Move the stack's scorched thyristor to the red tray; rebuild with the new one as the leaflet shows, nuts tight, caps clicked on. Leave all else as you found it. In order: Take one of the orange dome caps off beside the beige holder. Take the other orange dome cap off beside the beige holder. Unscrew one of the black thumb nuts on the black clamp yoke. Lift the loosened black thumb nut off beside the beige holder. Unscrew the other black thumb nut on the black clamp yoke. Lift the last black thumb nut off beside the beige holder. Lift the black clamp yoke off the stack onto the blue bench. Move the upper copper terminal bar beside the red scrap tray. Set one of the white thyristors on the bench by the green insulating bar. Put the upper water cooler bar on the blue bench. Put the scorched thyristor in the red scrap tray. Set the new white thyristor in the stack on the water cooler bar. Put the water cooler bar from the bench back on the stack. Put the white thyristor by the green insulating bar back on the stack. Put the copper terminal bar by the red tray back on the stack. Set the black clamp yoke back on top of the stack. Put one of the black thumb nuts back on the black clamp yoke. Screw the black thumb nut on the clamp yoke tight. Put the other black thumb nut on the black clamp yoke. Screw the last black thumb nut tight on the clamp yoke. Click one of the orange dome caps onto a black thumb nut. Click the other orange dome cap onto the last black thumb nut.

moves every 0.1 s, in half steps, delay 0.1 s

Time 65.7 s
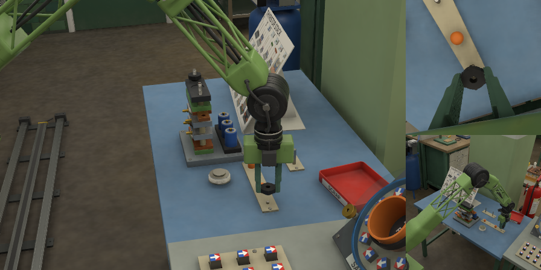C528 R531694530500600500600500497034e451548545

R499532502
R500524500
R500510500
R500502500
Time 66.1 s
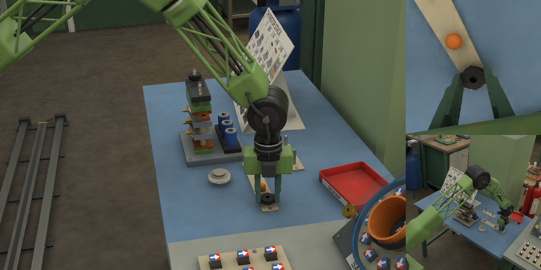C528 R530699530500600500600500497034e453550544

hold
hold
R500502500500500500512
hold
hold
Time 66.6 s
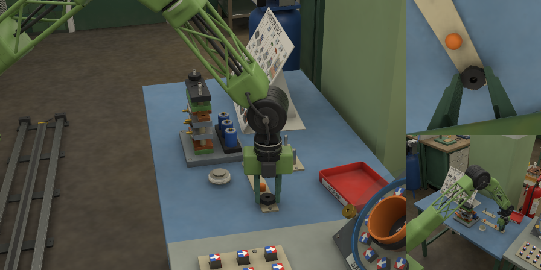C528 R530699530500600500600500497041e453551544

hold
R500486500
R500464500500502500500
R496436509500512500500
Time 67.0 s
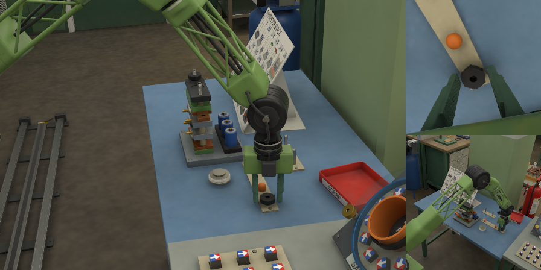C528 R530697530500600500600500496046e453550544

R488418524500526500500
R480408539500534500500
R473410552500536500500
R470416560500538500500
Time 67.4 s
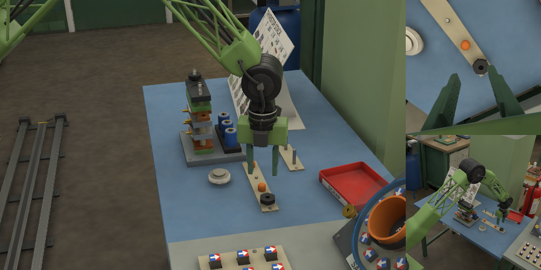C528 R527677538500600500596500473046e442535551

R467420567500538500500
R466422569500536500500
R464428572502536501500
R463430574502538501500
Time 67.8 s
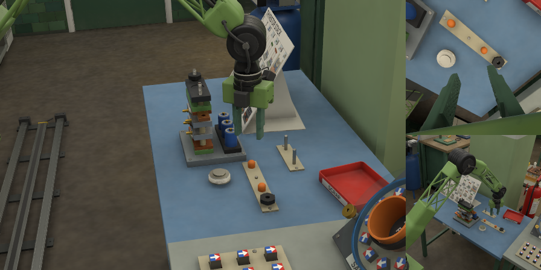C528 R519660553501600500585499447046e430522560

R460432577500538503500
R461436580500536503500
R461440580500536500500
R460442582500538500500
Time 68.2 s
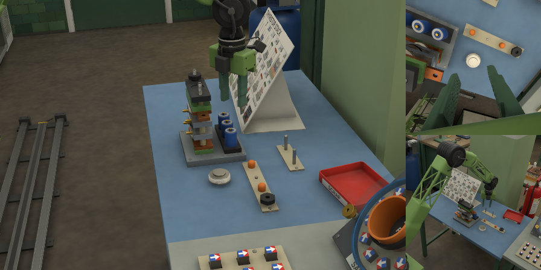C528 R512647568500600500569500428046e421515567

R458444583500538500500
R457450585502536501500
R455452588502536501500
R455458591502538501500
